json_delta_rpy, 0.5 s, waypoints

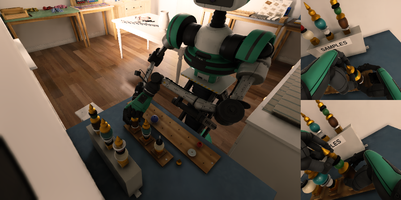R 493 -89 67, 32 88 -34, 94 -35 -1, 33, tips 15 20 124, 24 68 125, 6 69 125, -10 43 56, -22 42 51. L 493 -82 131, 9 -25 -96, -97 -25 -3, 11, tips 18 -28 106, 18 -64 107, 7 -44 72, -10 -40 64, -21 -39 58. Base. Camera 797 381 702, -50 -56 -66, -75 66 1

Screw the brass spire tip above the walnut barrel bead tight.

{"right": {"position": {"x": 0.2, "y": 0.3, "z": -0.3}, "rotation": {"roll": 0.0, "pitch": -0.1, "yaw": 0.0}, "grip": 0.19, "thumb": {"thumb_x": 1.7, "thumb_y": 30.0, "thumb_z": -9.1}, "index": {"index_x": -1.6, "index_y": -13.7, "index_z": -4.3}, "middle": {"middle_x": -0.3, "middle_y": -13.4, "middle_z": -4.6}, "ring": {"ring_x": -0.4, "ring_y": -0.5, "ring_z": -0.4}, "little": {"little_x": 0.7, "little_y": -0.8, "little_z": 0.5}}, "left": {"position": {"x": -1.6, "y": 0.4, "z": -0.1}, "rotation": {"roll": -0.4, "pitch": -0.4, "yaw": -59.6}, "grip": 0.00, "thumb": {"thumb_x": 0.0, "thumb_y": -12.0, "thumb_z": -5.0}, "index": {"index_x": 2.0, "index_y": 13.0, "index_z": -5.0}, "middle": {"middle_x": 0.0, "middle_y": -0.1, "middle_z": -5.7}, "ring": {"ring_x": 0.2, "ring_y": -1.0, "ring_z": -5.5}, "little": {"little_x": 0.4, "little_y": -0.8, "little_z": -4.5}}, "base": {"forward": 0.1, "left": 0.0, "turn_left": 0.0}}
